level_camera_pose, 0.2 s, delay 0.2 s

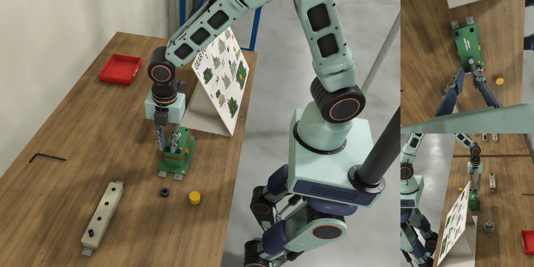R -72 721 641, 0 100 0, 98 0 -19, 22. Base. Camera 822, 3 72 69, 100 -3 0
R482680410500600500598500481022 B500500500

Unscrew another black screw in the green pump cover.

R482680410500600500598500481000
